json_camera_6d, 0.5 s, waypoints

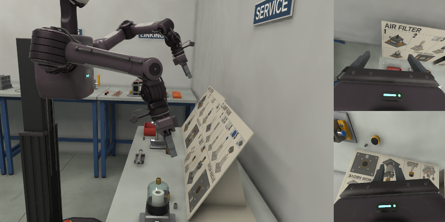R 17 136 878, 29 95 11, -19 -5 98, 28. L 119 -199 1462, 42 88 23, 4 23 -97, 110. Base. Camera 462, 4 -97 -23
{"right": {"position": [0.017, 0.136, 0.878], "rotation": [-0.937, 0.308, -0.164, -0.188, -0.050, 0.981], "gripper": 0.028}, "left": {"position": [0.119, -0.199, 1.462], "rotation": [0.906, -0.418, -0.058, 0.043, 0.230, -0.972], "gripper": 0.110}, "base": [0.000, 0.000, 0.000]}

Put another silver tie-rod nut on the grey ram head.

{"right": {"position": [0.028, 0.240, 0.774], "rotation": [-0.995, -0.015, -0.102, -0.095, -0.231, 0.968], "gripper": 0.028}, "left": {"position": [0.119, -0.199, 1.462], "rotation": [0.907, -0.418, -0.058, 0.043, 0.230, -0.972], "gripper": 0.110}, "base": [0.000, 0.000, 0.000]}
